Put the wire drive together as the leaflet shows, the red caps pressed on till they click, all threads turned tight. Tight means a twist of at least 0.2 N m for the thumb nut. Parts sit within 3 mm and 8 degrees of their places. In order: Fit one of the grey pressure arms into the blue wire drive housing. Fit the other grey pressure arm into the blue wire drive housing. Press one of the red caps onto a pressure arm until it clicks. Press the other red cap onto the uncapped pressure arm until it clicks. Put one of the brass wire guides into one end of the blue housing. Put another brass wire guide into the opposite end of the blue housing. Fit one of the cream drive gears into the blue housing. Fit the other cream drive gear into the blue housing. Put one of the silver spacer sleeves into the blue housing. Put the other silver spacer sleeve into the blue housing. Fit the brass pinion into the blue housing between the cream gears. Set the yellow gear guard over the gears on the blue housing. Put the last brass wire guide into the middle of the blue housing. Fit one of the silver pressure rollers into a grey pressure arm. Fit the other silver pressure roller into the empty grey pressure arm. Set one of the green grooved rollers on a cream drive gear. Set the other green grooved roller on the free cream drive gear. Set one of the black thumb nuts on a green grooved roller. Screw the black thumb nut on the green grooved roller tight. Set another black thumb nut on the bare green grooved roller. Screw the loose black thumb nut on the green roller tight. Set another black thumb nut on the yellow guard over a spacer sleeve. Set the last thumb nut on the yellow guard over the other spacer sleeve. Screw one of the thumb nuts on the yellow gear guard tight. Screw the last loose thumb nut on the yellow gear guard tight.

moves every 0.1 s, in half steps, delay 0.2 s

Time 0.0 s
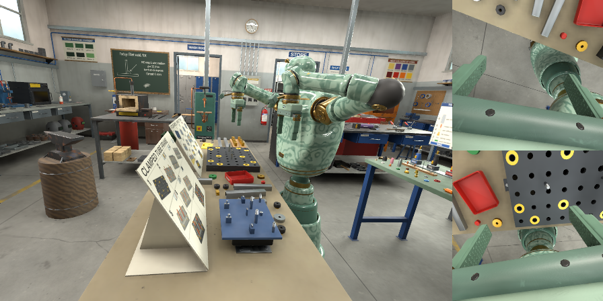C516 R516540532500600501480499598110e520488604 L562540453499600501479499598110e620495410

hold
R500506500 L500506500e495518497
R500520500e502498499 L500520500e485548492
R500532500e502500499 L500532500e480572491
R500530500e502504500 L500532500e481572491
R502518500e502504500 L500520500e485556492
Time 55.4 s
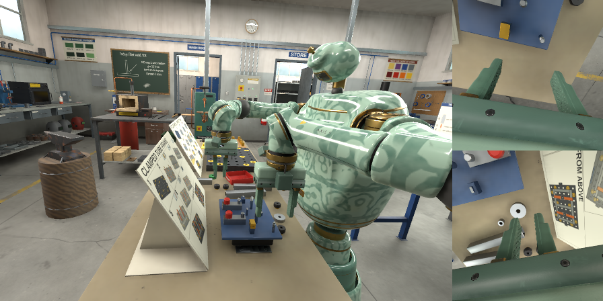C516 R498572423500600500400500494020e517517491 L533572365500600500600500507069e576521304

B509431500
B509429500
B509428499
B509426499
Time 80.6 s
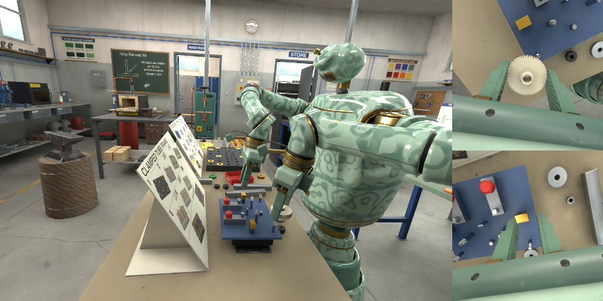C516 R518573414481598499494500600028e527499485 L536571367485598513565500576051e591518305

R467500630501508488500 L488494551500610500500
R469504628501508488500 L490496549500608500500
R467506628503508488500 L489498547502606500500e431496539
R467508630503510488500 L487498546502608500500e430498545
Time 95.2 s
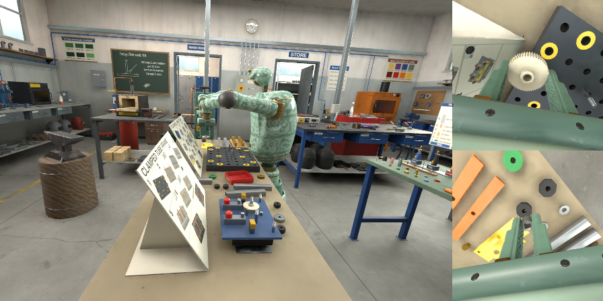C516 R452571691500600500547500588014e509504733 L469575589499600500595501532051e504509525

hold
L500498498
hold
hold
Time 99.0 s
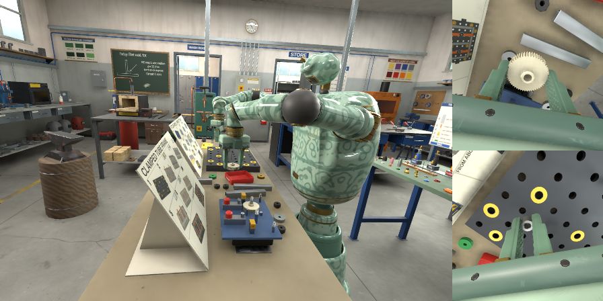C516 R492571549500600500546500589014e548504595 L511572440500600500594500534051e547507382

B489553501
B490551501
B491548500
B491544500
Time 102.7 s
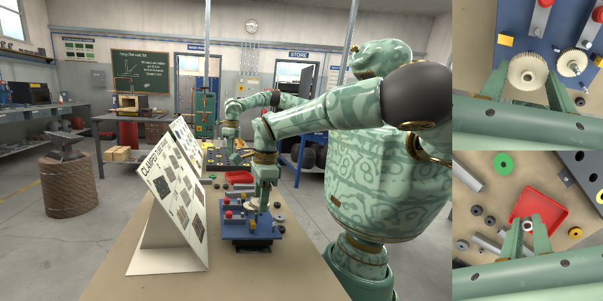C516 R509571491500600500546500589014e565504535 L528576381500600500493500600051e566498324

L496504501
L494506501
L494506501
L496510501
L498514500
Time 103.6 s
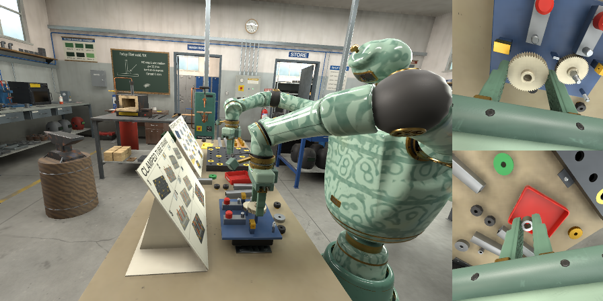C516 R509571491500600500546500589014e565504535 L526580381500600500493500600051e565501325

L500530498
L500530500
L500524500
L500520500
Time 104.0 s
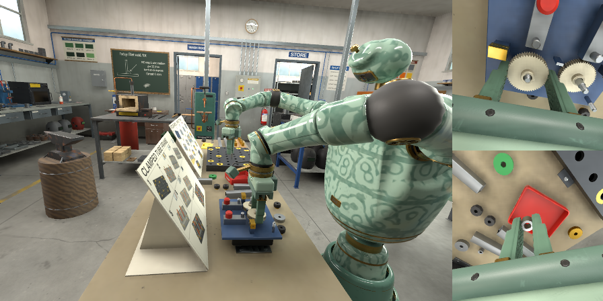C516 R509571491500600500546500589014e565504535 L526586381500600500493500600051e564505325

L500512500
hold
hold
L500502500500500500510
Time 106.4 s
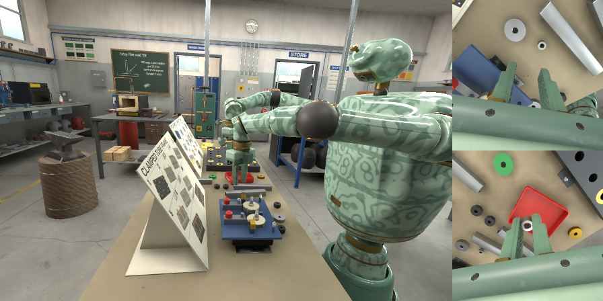C516 R509571491500600500546500589014e565504535 L518583431501600500577500564032e553514368

L501532502
hold
L502500500500500500500
L502500500
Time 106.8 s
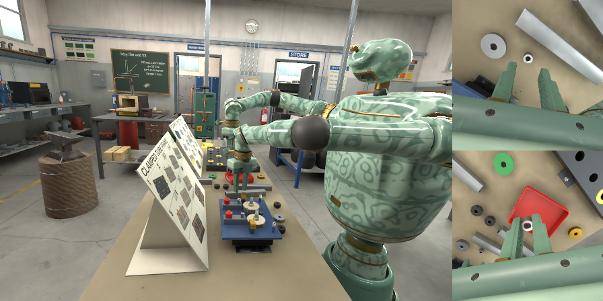C516 R509571491500600500546500589014e565504535 L519593436500600500583500556032e554522374

hold
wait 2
L500512500
L500528500
L500546502
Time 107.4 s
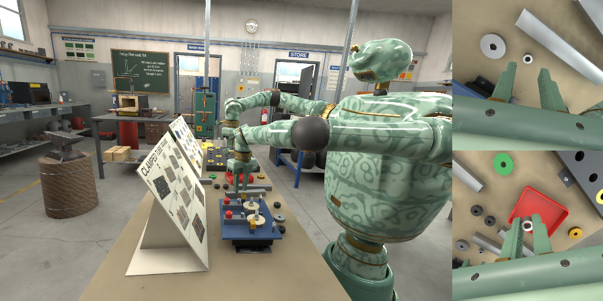C516 R509571491500600500546500589014e565504535 L519593436500600500583500556032e554522374

L500554500
L500546500
L502528500
hold
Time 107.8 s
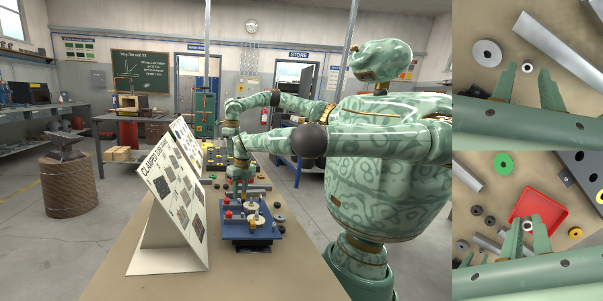C516 R509571491500600500546500589014e565504535 L519600436500600500583500556032e554528376

hold
L500498500
L500500500500500500468
hold
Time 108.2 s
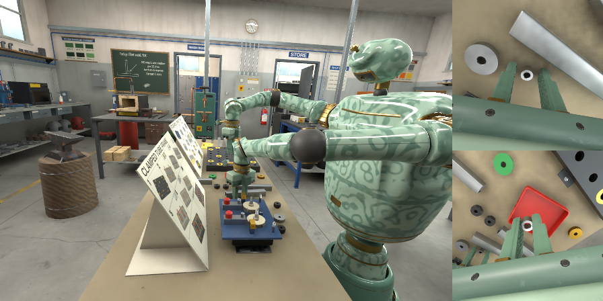C516 R509571491500600500546500589014e565504535 L519605436500600500583500556032e555530376

hold
hold
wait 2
L500476498
L503450497
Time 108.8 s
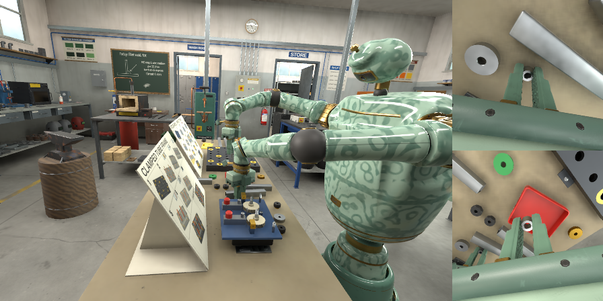C516 R509571491500600500546500589014e565504535 L519605436500600500583500556014e555531377

L507416489
R503498497 L513394479e493422461
R507496479 L527390457
R515496454 L541402432
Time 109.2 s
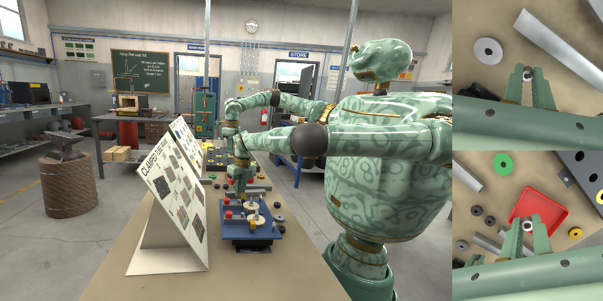C516 R509571491500600500546500589014e565504535 L519596436500600500583500556014e554524373

R526494420 L555430406
R532492393 L563460392
R537490379498498500500 L560482381
R539490372 L553490375
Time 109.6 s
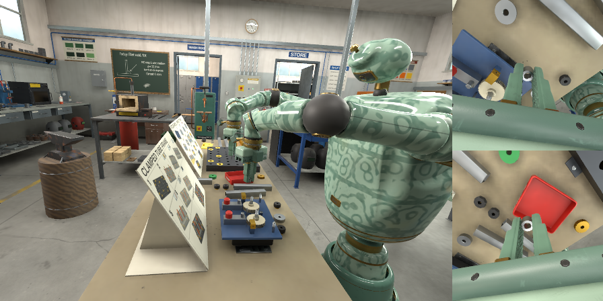C516 R511571483500600501546500589014e563503532 L527576423499600500583501555014e554508356

R542490370 L542494370
R542492370 L532494366
R542490370 L523494364
R539492372498498500500 L514494364
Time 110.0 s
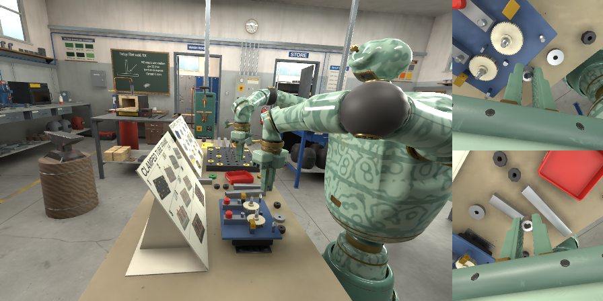C516 R519569457500600501545499589014e554501519 L537574398499600500583501555014e561504331

R539496372 L510496367499500498500
R541504374 L503496375
R538520386 L501496402
R532536403 L500496430
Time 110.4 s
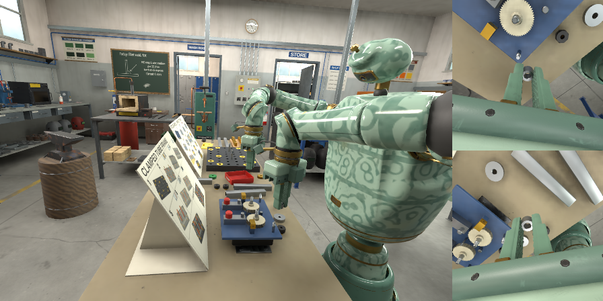C516 R528568431500600501545499589014e547501499 L540572371499600500583500555014e576506308

R519546439 L501498463
R507546473
R501532496
R500516500
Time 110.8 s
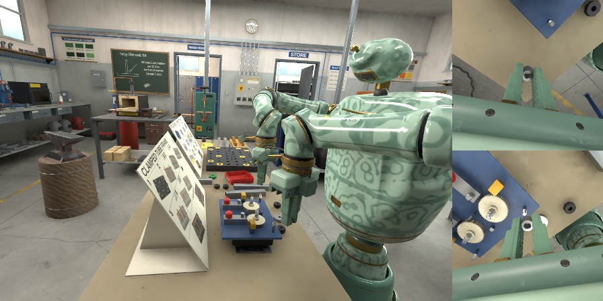C516 R534574411500600501545499589014e544505481 L540572355500600500583500555014e586508299

hold
hold
hold
hold
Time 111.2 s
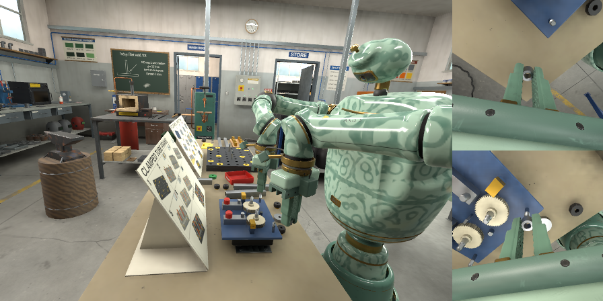C516 R534579411500600500545500589014e543508480 L540572355500600500583501555014e586508299

R500504500
R500510498
R502512499
R502510500
R502514500
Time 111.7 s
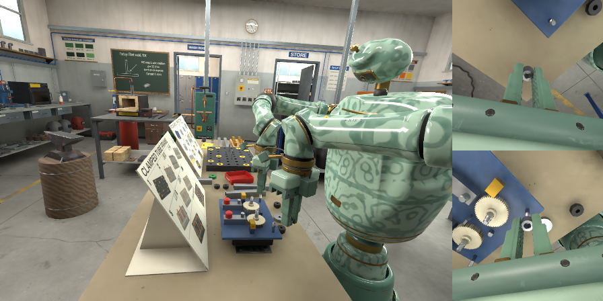C516 R534580410500600500545500589014e543508480 L540572355500600500583501555014e586508299

R500518500
R500512500
hold
hold
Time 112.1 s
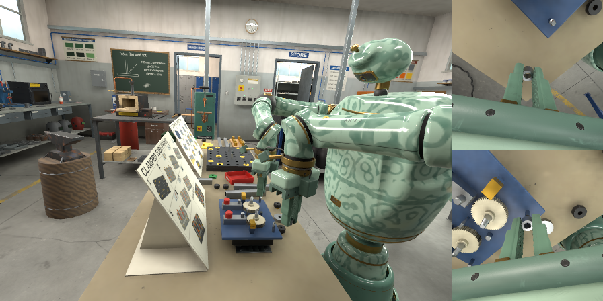C516 R534583410500600500545500589014e543510480 L540572355500600500583501555014e586508299

R501516502
R501532502
R500534500
R500524500
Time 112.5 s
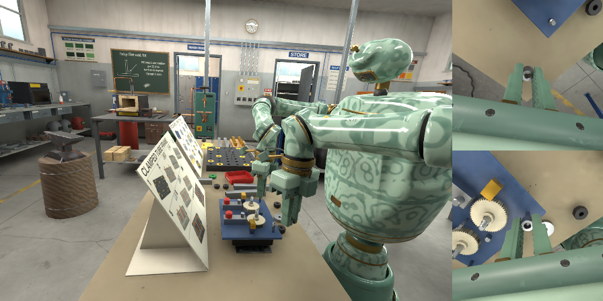C516 R534585410500600500545500589014e543511480 L540572355500600500583501555014e586508299

R501512502
R501504502
hold
hold
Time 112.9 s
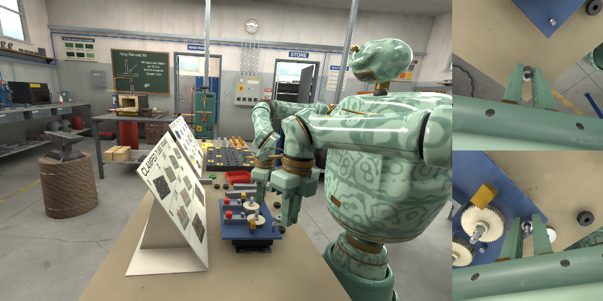C516 R534590410500600500545500589014e543514479 L540572355500600500583501555014e586508299

R502502500500498500510
R502502500500498500507
hold
hold
R500490500
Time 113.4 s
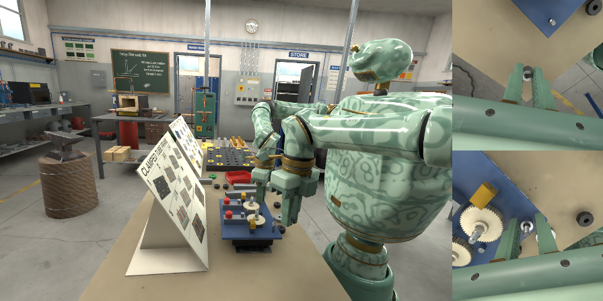C516 R535590411500600500544500590021e543514479 L540572355500600500583501555014e586508299

R500468500
R500440502498502500500
R501418506
R497420530500506500500 L499496512
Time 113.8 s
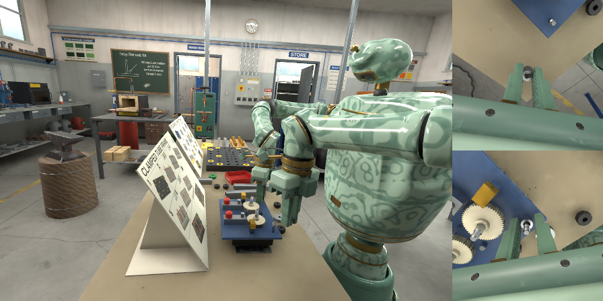C516 R534588410500600500544500590021e543513479 L540572355500600500583500555014e586508299

R496442567500508500500 L494492535
R494472603500514500500 L487494563500498500500
R490498625500518498500 L482506584
R494514634502520499531 L486526575
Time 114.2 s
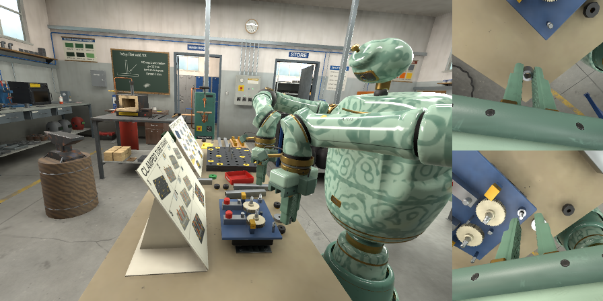C516 R534573417500600500547501588021e544504488 L540571358500600500583500555014e583507301

R500522638502522499500 L492544543
R508524636502524500500 L499542514
R519524634502526500500 L501526502
R530524631502526499500
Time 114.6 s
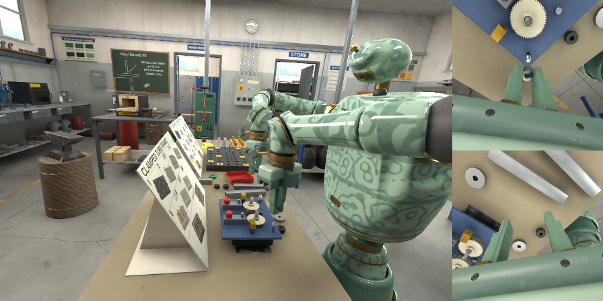C516 R532574443500600499559501581052e550504512 L537576372500600499583500556014e573508310

R540526631500526498500 L502502500
R549528629502524499500
R556526625502522500500
R557530614502518500500
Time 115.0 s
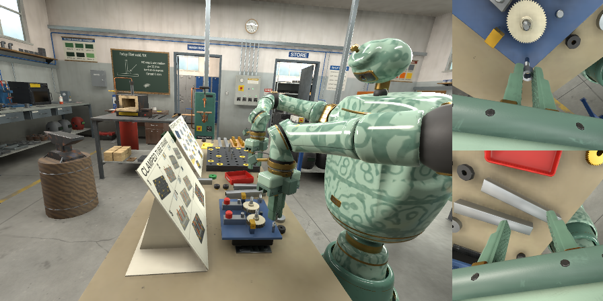C516 R537579470500600499573501569052e565508536 L537579372500600500583500556014e573510310

R556538608502516499500
R544544583502512499500
R527546550
R511534521502502499500
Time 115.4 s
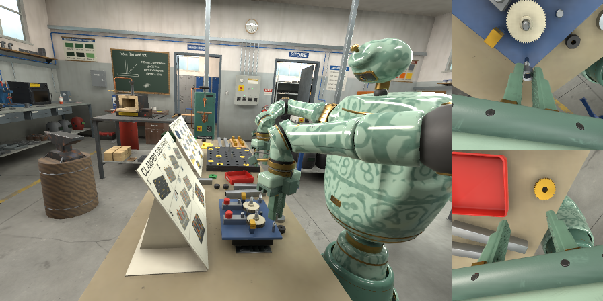C516 R548586494499600499581501558052e588515553 L537579372500600500583500556014e573510310

R502516507
hold
hold
R500516498 L500502498
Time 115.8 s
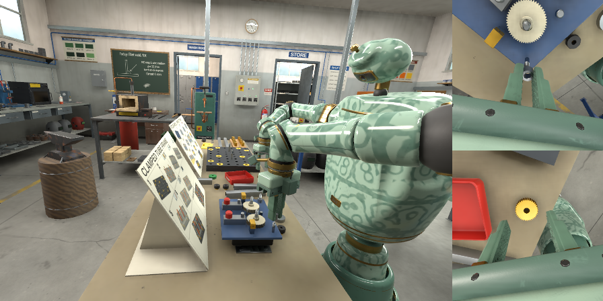C516 R551593500500600500583500556052e595519556 L537580372500600500583500556014e573510310

R500534498 L500506498
R500550498 L500510498
R500554500 L500510500
R500542500 L500514500
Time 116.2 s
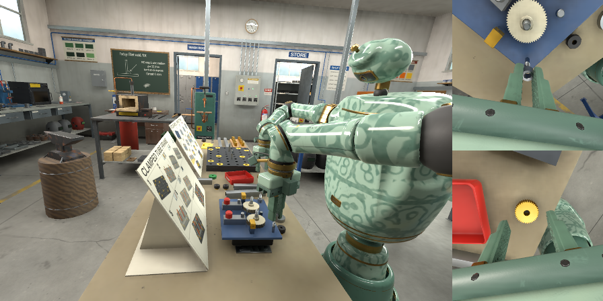C516 R551596500500600500583500556052e593519555 L537580372500600500583500556014e573511310

R500524500 L502516500
R500508500 L502512499
R502502500
hold
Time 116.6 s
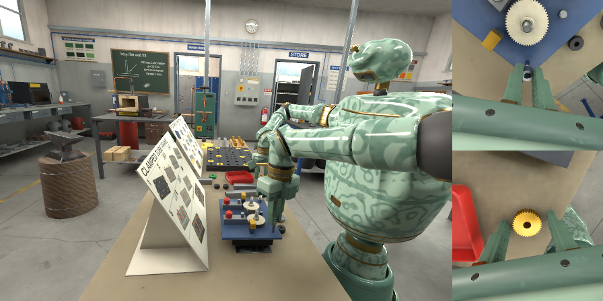C516 R551604500500600500583500556052e590521554 L537583372500600500583500556014e572512310

R502500500500500500460
R500500500500500500460
R500500500500500500460 L500498500
hold
hold
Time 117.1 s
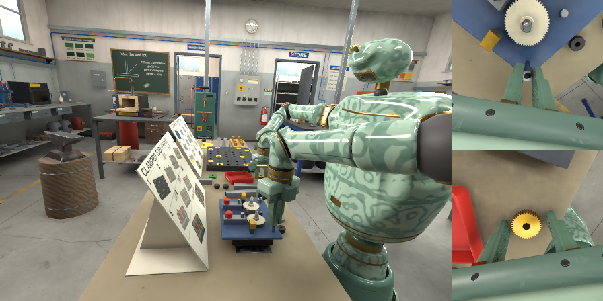C516 R551605500500600500583500556052e590521554 L537584371500600500583500556014e572513310

hold
R500502498500500502490
R500500500500500502490
R500500500500500500490
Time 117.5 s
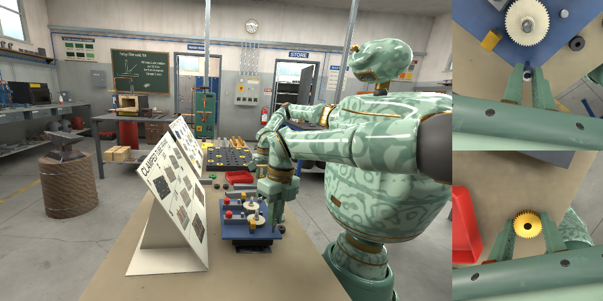C516 R551605500500600500583500556035e590521554 L537584371500600500583500556014e572513310

hold
hold
hold
hold
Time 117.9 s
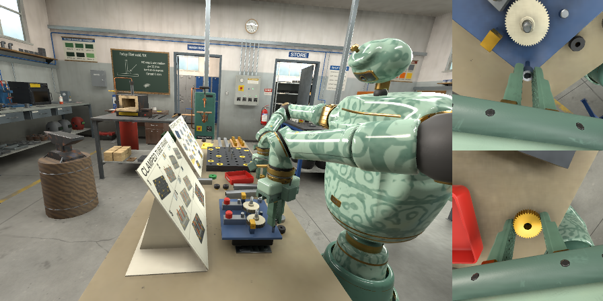C516 R551605500500600500583500556035e590521554 L537584371500600500583500556014e572513310

L502516500
L502534500
L500536500
L500526500
hold
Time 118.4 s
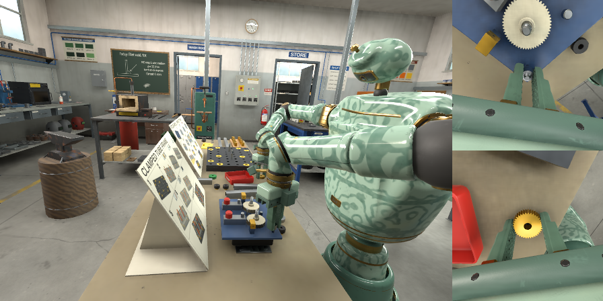C516 R551605500500600500583500556035e590521554 L537588372500600500583500556014e572515310

L502504500
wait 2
L502502500500500500510
L502502500500500500507
hold
